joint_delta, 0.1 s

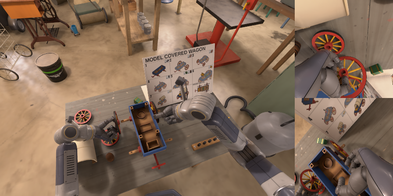R joints 14 50 -49 101 40 -100 126, 494 28 176, 9 81 -58, 48 -55 -69, 20, tips 17 23 106, 17 72 108, 6 43 75, -10 41 66, -21 39 60. L joints 59 38 -53 81 76 -87 131, 540 206 80, 53 -84 -11, 26 4 96, 9, tips 18 -30 107, 18 -63 108, 6 -45 63, -10 -43 56, -22 -42 51. Torso joints 534. Base. Camera 204 122 731, 57 -10 -81, -16 -99 2

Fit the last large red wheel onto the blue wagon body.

R500500500500500500500501t500500500i500499500m500500500r500500500l500500499 L493510497507491497518491t501496498i501506497m500500501r500500500l501501501 B500500500
